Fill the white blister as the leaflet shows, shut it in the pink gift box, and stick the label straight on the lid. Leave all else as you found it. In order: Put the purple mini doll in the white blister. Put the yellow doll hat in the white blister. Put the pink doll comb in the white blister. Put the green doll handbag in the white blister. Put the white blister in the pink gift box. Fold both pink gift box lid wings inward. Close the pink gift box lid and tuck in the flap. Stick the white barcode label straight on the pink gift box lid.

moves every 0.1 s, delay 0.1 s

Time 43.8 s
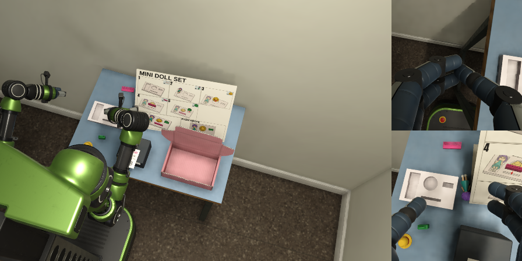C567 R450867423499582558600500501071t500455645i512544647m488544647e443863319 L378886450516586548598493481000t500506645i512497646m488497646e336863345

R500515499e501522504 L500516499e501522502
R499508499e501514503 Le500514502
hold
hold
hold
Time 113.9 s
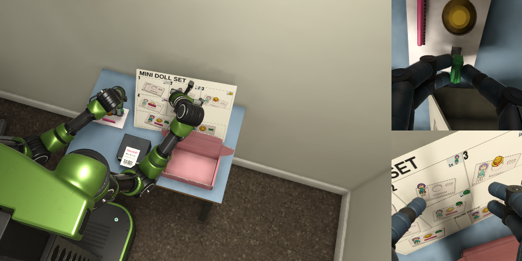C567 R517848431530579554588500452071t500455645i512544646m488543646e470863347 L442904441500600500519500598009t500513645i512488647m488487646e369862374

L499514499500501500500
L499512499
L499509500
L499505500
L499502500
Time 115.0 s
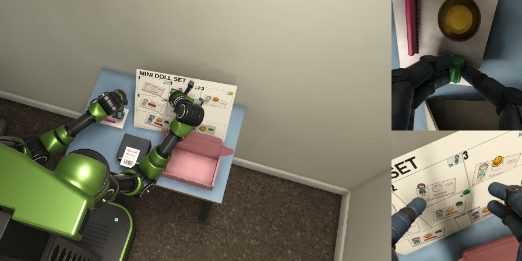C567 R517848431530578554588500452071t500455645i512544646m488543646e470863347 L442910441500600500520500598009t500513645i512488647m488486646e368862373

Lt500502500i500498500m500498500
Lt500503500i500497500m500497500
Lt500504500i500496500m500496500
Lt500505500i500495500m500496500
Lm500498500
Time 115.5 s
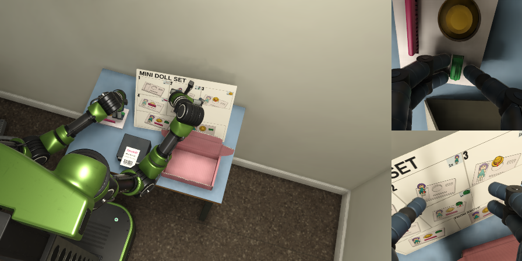C567 R517848431530578554588500452071t500455645i512544646m488543646e470863347 L442910441500600500520500598017t500517646i512484647m488483646e368862373

hold
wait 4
L499498499
L499497499
L499493499
L499489499
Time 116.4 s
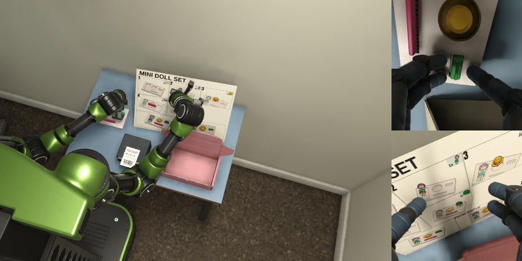C567 R517848431530578554588500452071t500455645i512544646m488543646e470863347 L442910441500600500520500598022t500520646i512481647m488481646e368862373

L499483500
L498480499t500504500i500496500m500496501
L494477499t500512500i500488500m500487501
L489477499500501500500t500520500i500480500m500479500
L481482498500502500500t500525500i500475500m500474500
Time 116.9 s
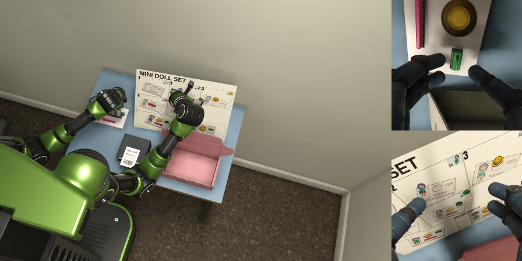C567 R517848431530579554588500452071t500455645i512544646m488543646e470863347 L441904441500600500520500598030t500524646i512477647m488477647e369862373

L473489498500502500500t500527499i500473499m500473499
L469499497500503500500t500528499i500472499m500472499
L469507497500503500500
L476511498
L483510499t500503500m500496500
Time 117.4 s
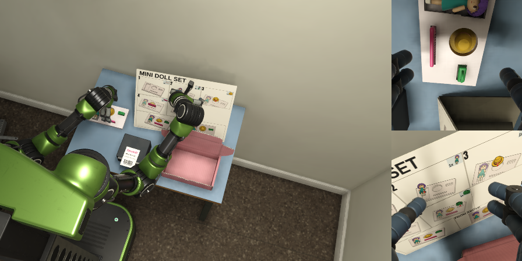C567 R517848431530578554588500452071t500455645i512544646m488543646e470863347 L431900440500600500524500597107t500563645i512439647m488439647e361865370

L491506499500501500500
R499499499
hold
L499500499
hold
hold
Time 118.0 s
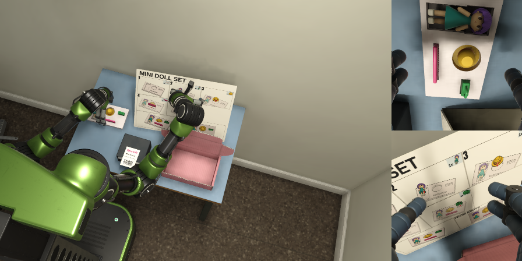C567 R517848430530578554588500452071t500455645i512544646m488543646e470863347 L427903440500600500525500597114t500566645i512435646m488435647e358866368

L499503500
L499508500
L499515500
L499521500
L499523499500499500500
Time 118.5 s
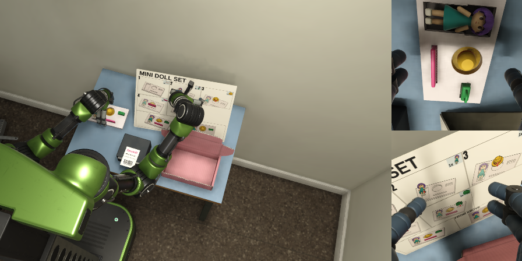C567 R517848430530579554588500452071t500455645i512544646m488543646e470863347 L427906440500600500525500597114t500566645i512435646m488435647e358867368

L499521499
L499515499
L499510499
hold
hold
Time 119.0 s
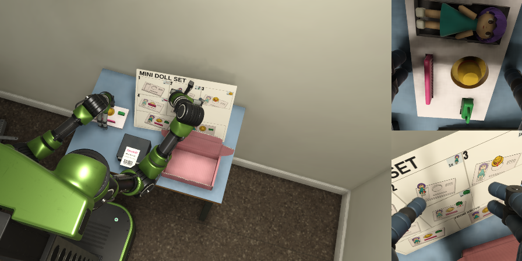C567 R517848430530579554588500452071t500455645i512544646m488543646e470863347 L427914440500600500524500597114t500566645i512435646m488435647e357867367

hold
Lt500495500i500505500m500504500
Lm500505500
Lt500495500i500505500m500505500
Lt500495500i500505500m500505500
L499500500t500495500i500505500m500505500
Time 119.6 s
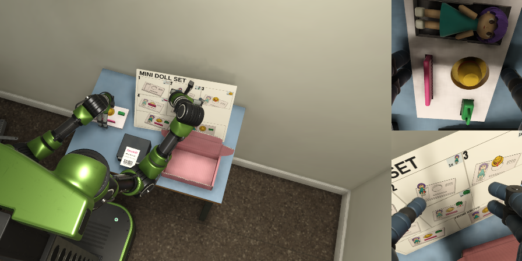C567 R517848430530578554588500452071t500455645i512544646m488543646e470863347 L427914440500600500524500597104t500561645i512440646m488439647e357867367

Lt500495500i500506500m500505500
Lt500498500i500501500m500505500
Lt500497500i500503500m500502500
Lt500491501i500507501m500505501
Lt500485501i500511501m500509501
Lt500484501i500512501m500511501
Lt500484501i500513501m500512501
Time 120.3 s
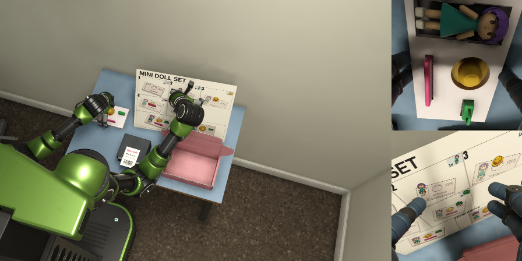C567 R517848430530579554588500452071t500455645i512544646m488543646e470863347 L427914440500600500524500597095t500556645i512444646m488444647e357867367

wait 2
L499498499
L499495499
L499491499
L499487499
L498484497
L497481494
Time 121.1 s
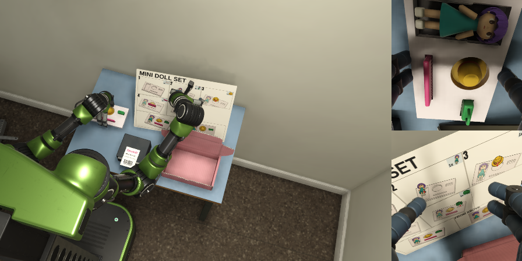C567 R517848430530579554588500452071t500455645i512544646m488543646e470863347 L427911440500600500524500597095t500556645i512444646m488444647e357867367

L495481489
L494481484
L492482478
L491483474
L491485474
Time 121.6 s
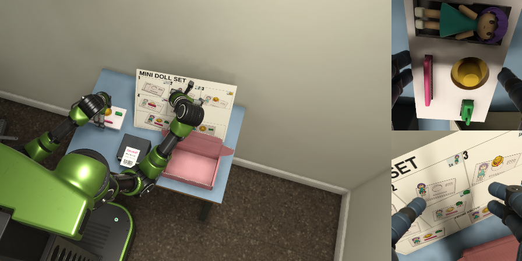C567 R517848430530579554588500452071t500455645i512544646m488543646e470863347 L426904434500600500524499597095t500556645i512444646m488444647e355868365

L492487477
L494491483
L496494488
hold
L498498497
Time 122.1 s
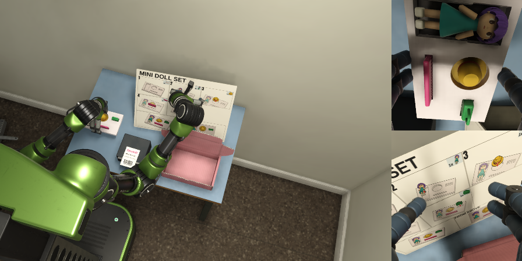C567 R517848430530579554588500452071t500455645i512544646m488543646e470863347 L423900426500600500524499597095t500556645i512444646m488444647e352869361

hold
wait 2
R499498499 L499498499
R499494499e500495500 L499494499e501495500
R499486499e500487500 L499486499e500487500
R498476499e500479501 L499477499e501479501
